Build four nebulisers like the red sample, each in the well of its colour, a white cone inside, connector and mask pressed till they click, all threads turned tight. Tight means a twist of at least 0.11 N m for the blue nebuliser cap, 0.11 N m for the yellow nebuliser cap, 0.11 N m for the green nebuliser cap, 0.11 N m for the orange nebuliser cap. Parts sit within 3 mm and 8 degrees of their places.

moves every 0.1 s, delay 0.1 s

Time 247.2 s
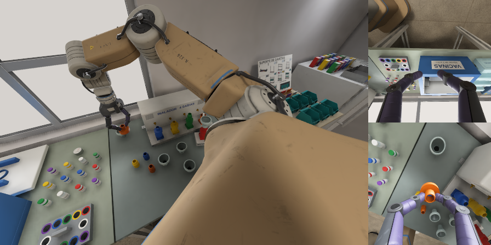C546 R429605344500600500557500582015t500485645i500516646e481517337 L369598191479591536414500450030t500524646i500477646e411535120 E439545

B493503497
B482508492
B469514486
B457519481
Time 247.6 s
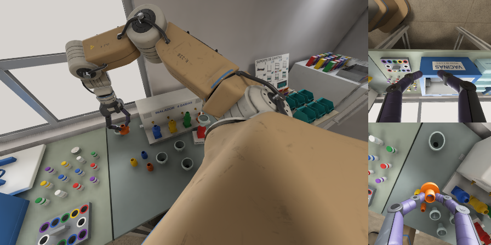C546 R430605344500600500557500582015t500485645i500516646e483517336 L370598190479591536414500450030t500524646i500477646e413534118 E439545

B450521478
B445524475
B446524475
B448523477
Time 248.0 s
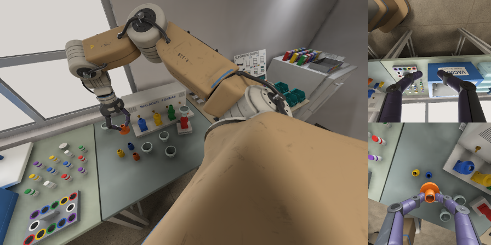C546 R429605344500600500557500582015t500485645i500516646e481517337 L369598191479591536414500450030t500524646i500477646e411535120 E439545

B455520480
B464515484
B476510489
B490505495
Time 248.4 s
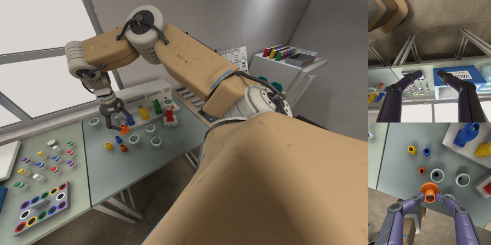C546 R428605345500600500557500582015t500485645i500516646e480518338 L368598192479591536414500450030t500524646i500477646e409535122 E439545

B501499496
B509494491
B516490483
B522486476
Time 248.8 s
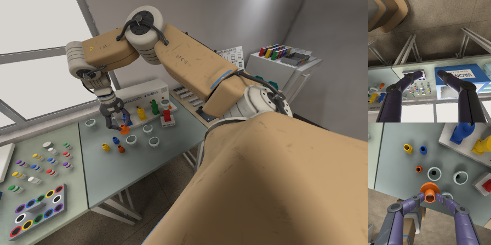C546 R428605345500600500557500582015t500485645i500516646e481518338 L368598192479591536414500450030t500524646i500477646e410534121 E439545

B527482470
B531479464
B536476458
B539474456
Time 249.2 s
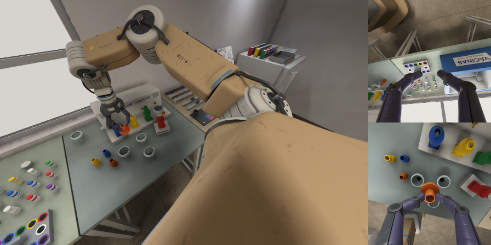C546 R428605345500600500557500582015t500485645i500516646e481518338 L369598192479591536414500450030t500524646i500477646e410535121 E439545

B541472453
B542470451
B543470450
B541472453
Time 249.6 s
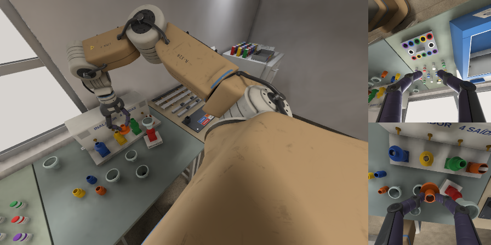C546 R429605345500600500557500582015t500485645i500516646e482517337 L369598191479591536414500450030t500524646i500477646e411534120 E439545

B540473454
B537474457
B531478463
B528481467
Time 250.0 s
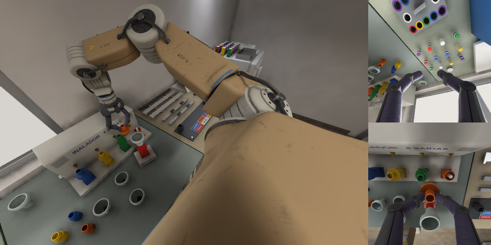C546 R429605344500600500557500582015t500485645i500516646e482517337 L369598191479591536414500450030t500524646i500477646e412535119 E439545

B522485475
B517489481
B510494488
hold
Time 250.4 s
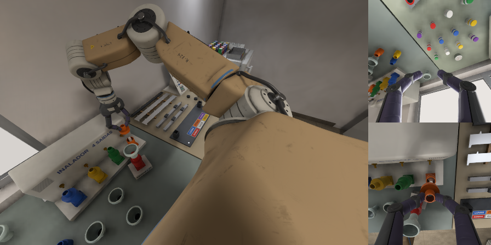C546 R429605344500600500557500582015t500485645i500516646e482517336 L369598191479591536414500450030t500524646i500477646e411535119 E439545

hold
hold
hold
hold
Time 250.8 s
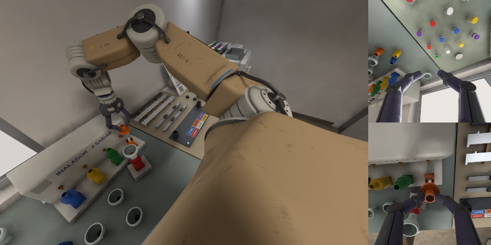C546 R428605344500600500557500582015t500485645i500516646e481517337 L369598191479591536414500450030t500524646i500477646e411535120 E439545

hold
hold
hold
E503500
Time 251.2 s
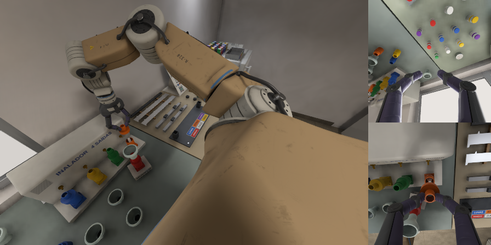C546 R429605344500600500557500582015t500485645i500516646e481517337 L369598191479591536414500450030t500524646i500477646e411535120 E439545

E519500
Rt500521490i500466481 E549500
E583500
E612500
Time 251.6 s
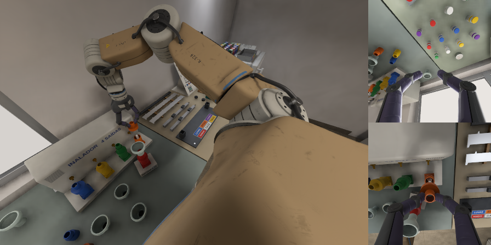C546 R449605355500600500570500571015t500484645i500516646e500517339 L364598214485591539406500465030t500524646i500477646e394535137 E448545

E630500
E634500
E622500
E597500
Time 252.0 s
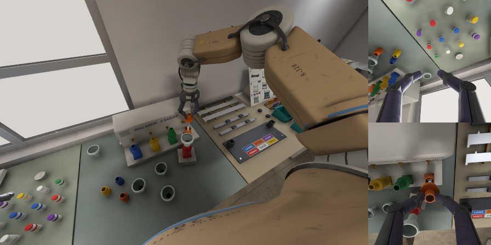C546 R524605363500600500597500523015t500484645i500516646e559517322 L378598288508591541402500520030t500524646i500477646e362534207 E481545

E562500
hold
hold
hold
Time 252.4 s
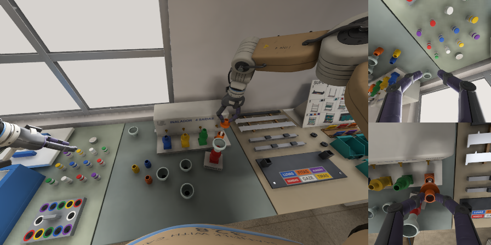C546 R552605355500600500600500502015t500484645i500516646e577517308 L393598313517591539408500540030t500524646i500477646e360534237 E493545

hold
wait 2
R500506499
R500513500
R500521500e496520506
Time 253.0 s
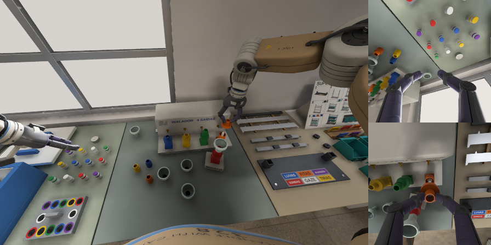C546 R552607355500600500600500501015t500484645i500516646e577519308 L393598313517591538409500541030t500524646i500477646e360535238 E493545

R499526500e497523506
R500524500e496520505
R501516500
R500510498
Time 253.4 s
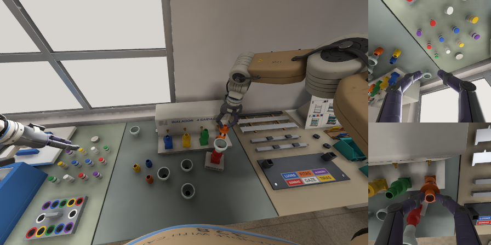C546 R552617355500600500600500501015t500484645i500516646e576527310 L394598313517591538409500541030t500524646i500477646e360535237 E493545

R501505498
hold
hold
hold
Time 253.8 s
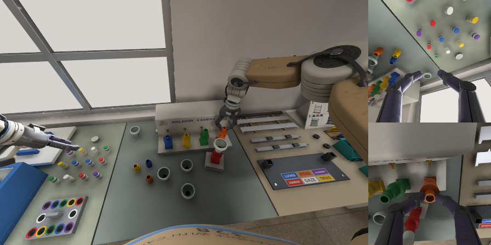C546 R552620355500600500600500501015t500484645i500516646e576528310 L393598313517591538409500541030t500524646i500477646e360535238 E493545

R502504499
R504510500
R504511500500500501500
R502508499
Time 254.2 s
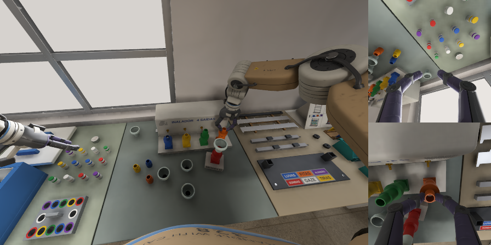C546 R553623356500600500600500501015t500484645i500516646e576531310 L394598313517591538409500541030t500524646i500477646e360535238 E493545

R501506498
R501507498e498512502
hold
hold
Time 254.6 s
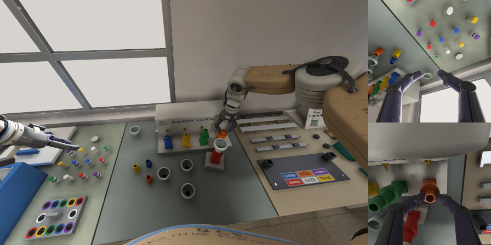C546 R553626356499600500600501501015t500484645i500516646e577533311 L394598313517591538409500541030t500524646i500477646e360535238 E493545

hold
R501501498500508500500t500525488i500462477
R501502498500518500500t500529484i500457471
R502502499500533500500t500530484i500456470
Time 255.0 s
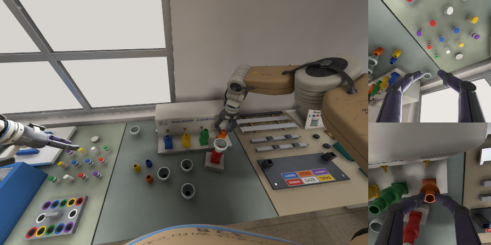C546 R553626356500600500599500489015t500484645i500516645e577534311 L394598313517591538409500541030t500524646i500477646e360535238 E493545

R502502499500547500500t500530483
R502502499500554500500i500456470
R502501498500555500500
R501501498499556500500e495508501
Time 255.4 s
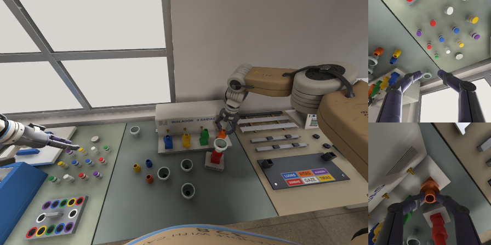C546 R553626356500600501565501424015t500485645i500516645e578538311 L394598313517591538409500541030t500524646i500477646e360535238 E493545

R501501498499556500500e494503500
R501501498500554500500e497499500
R501501498500554500500
R502501498500555500500e497503501
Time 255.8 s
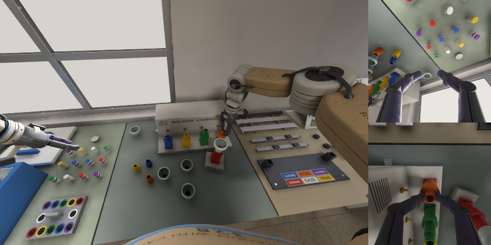C546 R553626356500600500489500401015t500485645i500516645e577539311 L394598313517591539409500541030t500524646i500477646e360535238 E493545

R502501498500555500500e497501501
R501501498500556500500e497502500
R501501498499554500500e495502502
R502500498499555500500
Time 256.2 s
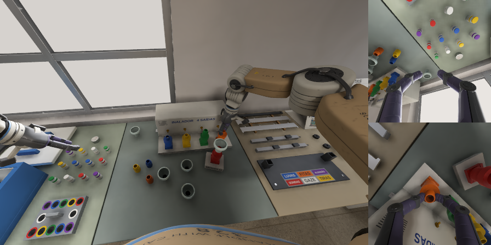C546 R553625356500600500420500440015t500485645i500516645e577538311 L394597313517591538409500541030t500524646i500477646e360534238 E493545

R501500498500556500500e497502500
R501501498500555500500e496500500
R501500498500556500500e495500501
R501500498500556500500e496502499
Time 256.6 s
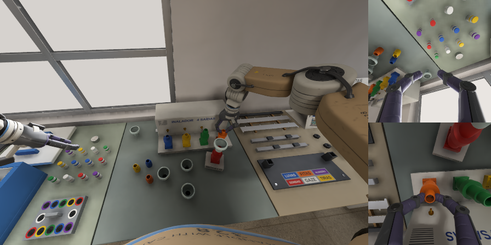C546 R553626356500600500402500519015t500485645i500516645e577538311 L394598313517591538409500541030t500524646i500477646e360535238 E493545

R501501498500554501500e498501501
R501500498500553501500e498501501
R501500499500554500500e496503499
R501500498500555500500e497502502
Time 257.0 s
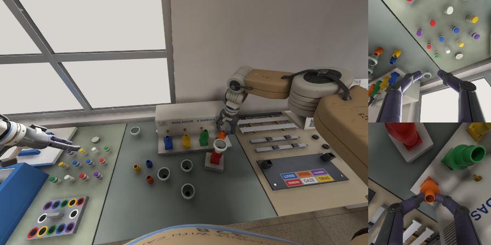C546 R553627356500600500447500585015t500485645i500516645e577539311 L393599313517591539409500541030t500524646i500477646e360535238 E493545

R501500498500554500500e497500500
R501500499500554501500
R501499499500551501500t500523489i500465480
R501500499500532500500t500508497i500487495
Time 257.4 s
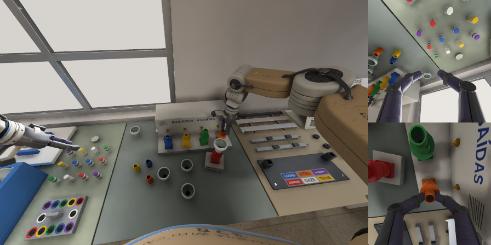C546 R553627356499600500523500597015t500485645i500516645e578540311 L394598313517591538409500541030t500524646i500477646e360535238 E493545

R501500498t500499500i500501500
R501500498500502500500t500497500i500503500
Rt500496500i500504500
Rt500493500i500506500
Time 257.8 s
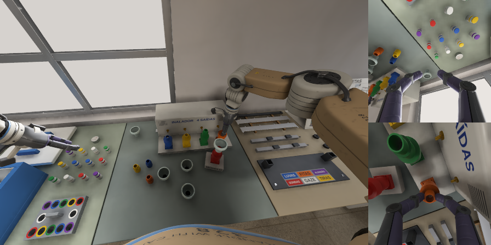C546 R553627356500600500534500594022t500481645i500519646e577541311 L394598313517591538409500541030t500524646i500477646e360535238 E493545

Ri500506501
Ri500504501
Rt500499501
hold
hold
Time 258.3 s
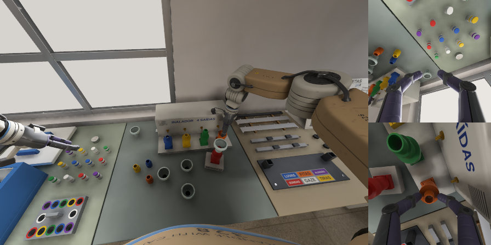C546 R553627356500600500533500594033t500475646i500524647e577541311 L393598313517591538409500541030t500524646i500477646e360535238 E493545

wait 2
R501497498500492500500
R501496498500482500500
R501497498500469500500
R502499498500457500500e496491501
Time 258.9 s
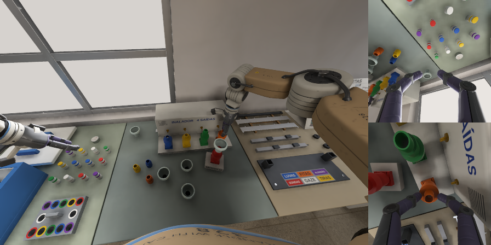C546 R553626356500600500515500599032t500475646i500524647e577540311 L393598313517591538409500541030t500524646i500477646e360535238 E493545

R501499498501451501500
R501498498500451500500
R501498499500451500500
R501499498500451500500
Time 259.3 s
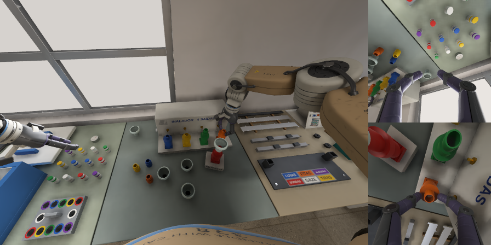C546 R552625356500600500446500584032t500475646i500524647e576534311 L394597313517591538409500541030t500524646i500477646e360534238 E493545

R502499498500450500500
R502499498500450500500e496499501
R501499498501451501500
R501499499501450501500e499502500
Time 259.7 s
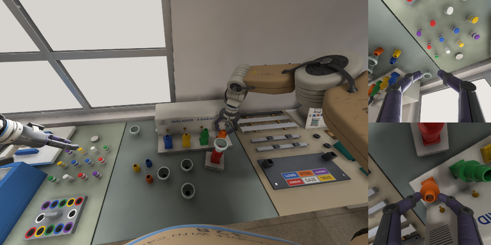C546 R553626356500600500403500524032t500475646i500524647e577533311 L394598313517591538409500541030t500524646i500477646e360534238 E493545

R501499498500451500500
R501499498500451500500e496503501
R501498499500450500500
R502499498501450500500e498502500
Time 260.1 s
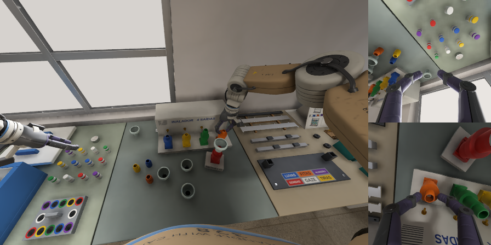C546 R553626356499600500412499452032t500475646i500524647e576533311 L393598313517591538409500541030t500524646i500477646e360534238 E493545

R501499498501450500500
R501499498500451500500e496503501
R501499499500450500500
R502499499500450500500e497503501
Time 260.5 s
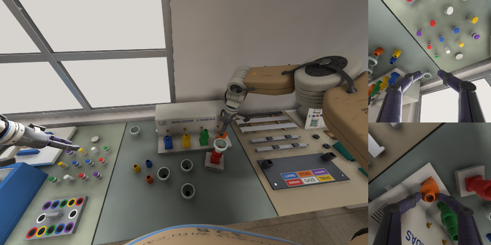C546 R553626356500600500468500405032t500475646i500524647e576533311 L393598313517591538409500541030t500524646i500477646e360535238 E493545

R501498498501450500500e499505500
R501499498501454500500
R502499498500472500500
hold
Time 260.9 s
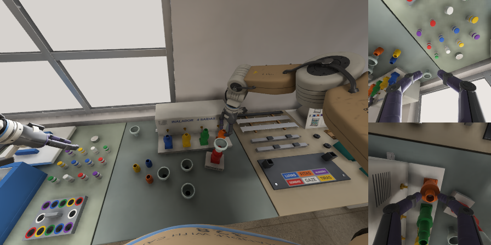C546 R553626356500600500536500407032t500475646i500524647e576532311 L394597313517591538409500541030t500524646i500477646e360534238 E493545

R501498499
Rt500506500i500495500
hold
Rt500506500i500495500
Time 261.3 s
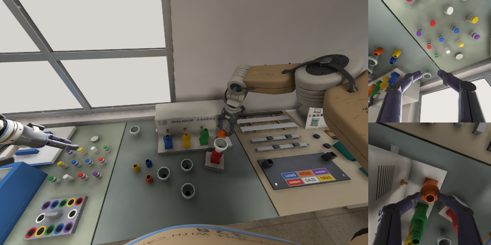C546 R553625356500600500539500408028t500478646i500522647e576532311 L394597313517591538409500541030t500524646i500477646e360534238 E493545

Rt500506500i500495500
Rt500506500i500495500
Rt500501500i500499500
Rt500512494i500481492
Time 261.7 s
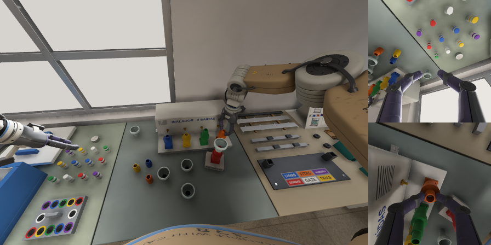C546 R553625356500600500539500408019t500484647i500519647e576532311 L394597313517591538409500541030t500524646i500477646e360534238 E493545

Rt500524487i500464480
R501500498500501500500t500532480i500454469
R501501498500507500500i500455470
R501502499500517500500t500530482
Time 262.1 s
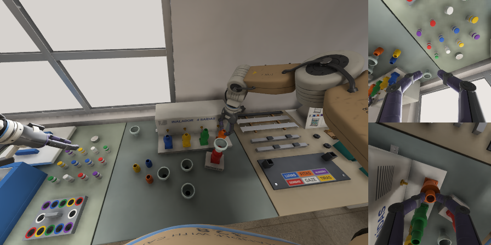C546 R553626356500600500537500407015t500486645i500517646e576533311 L394597313517591538409500541030t500524646i500477646e360534238 E493545

R501502499500532500500i500455470
R501502498500545500500
R501501498500551500500
R502501498500552500500
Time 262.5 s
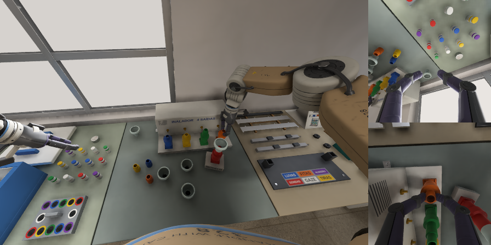C546 R553626356500600500486500401015t500486645i500517646e576536311 L394597313517591538409500541030t500524646i500477646e360534238 E493545

R502501498500554500500
R501501498500552500500e497507500
R501501498500554500500e496500500
R501501498500553500500
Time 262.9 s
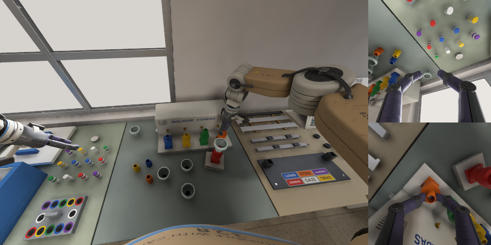C546 R553626356500600500420500441015t500486645i500517646e577538311 L394597313517591538409500541030t500524646i500477646e360534238 E493545

R501501498500552500500e496502501
R501501498500552500500
R501501498500553500500e497502500
R501501498500552500500e497501499
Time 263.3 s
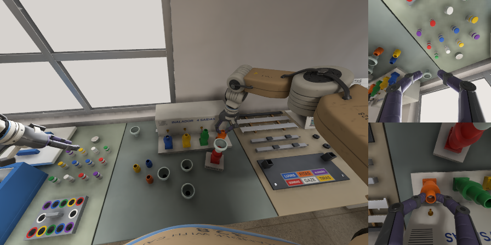C546 R553627356500600500401500515015t500486645i500517646e577539311 L394598313517591538409500541030t500524646i500477646e360535238 E493545

R501500499500552500500e496501499
R501500499500552501500e498501501
R501501499500553501500e498502500
R501501498500552500500
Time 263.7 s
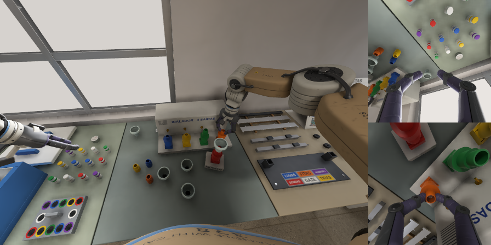C546 R553627356499600500441499581015t500486645i500517646e577539311 L394598313517591538409500541030t500524646i500477646e360535238 E493545

R501500498500552500500e497502501
R501500498500553500500
R502500499500553500500
R502500498499549500500t500523488i500463479
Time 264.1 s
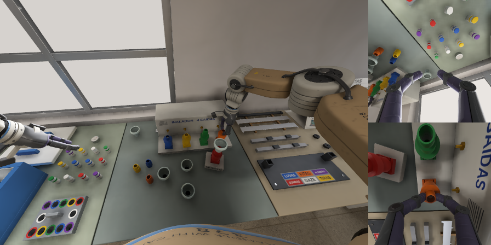C546 R553627356500600500514500599015t500486645i500517646e577541311 L394598313517591538409500541030t500524646i500477646e360535238 E493545

R502500498500531500500t500508497i500486495
Rt500499500i500501500
Rt500497500i500503500
Rt500496500i500505500
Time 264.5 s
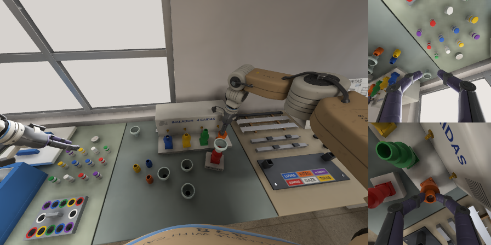C546 R553627356500600500550500587018t500484645i500519646e577542311 L394598313517591538409500541030t500524646i500477646e360535238 E493545

Rt500492500i500507500
Rt500492500i500505500
Rt500495500i500502500
Rt500498501
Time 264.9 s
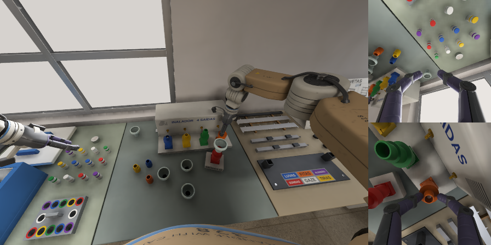C546 R553627356500600500549500587033t500476645i500525646e577542311 L393598313517591538409500541030t500524646i500477646e360535238 E493545

R501499498
hold
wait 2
R501497498500493501500
R501496498500483501500
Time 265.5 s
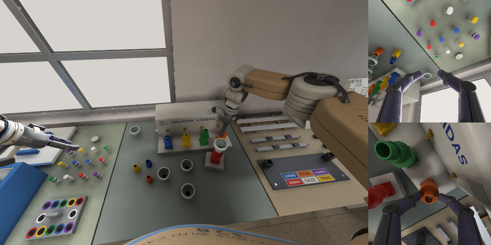C546 R553627356500600500545500589033t500475646i500525646e578542311 L393598313517591538409500541030t500524646i500477646e360535238 E493545

R501497498500468500500e495492501
R501498498500455500500
R501498498500450500500
R501499498500449500500
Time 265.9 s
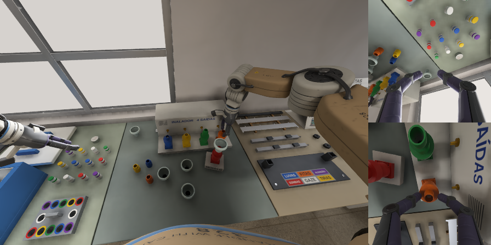C546 R553626356500600500487500599033t500475646i500525646e577538311 L393598313517591538409500541030t500524646i500477646e360535238 E493545

R502499498501449500500
R501499498501449500500e497491500
R501499498500449500500
R501498499500449500500
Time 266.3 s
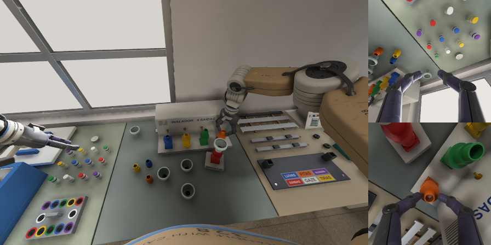C546 R553626356500600500421500561033t500475646i500525646e576534311 L393598313517591538409500541030t500524646i500477646e360534238 E493545

R501498499500449501500e497499501
R502499498500449501500
R502500498500448500500e496502501
R501499498501448500500e497504500
